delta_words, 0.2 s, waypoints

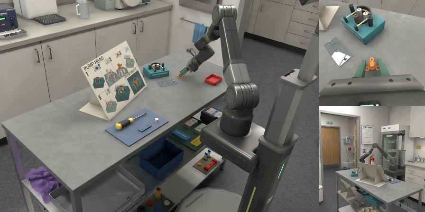R 197 874 1752, -63 76 17, 25 0 97, 34. Base. Camera 901, 3 54 84, 100 -6 0

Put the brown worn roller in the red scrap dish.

R up 25 B500500500
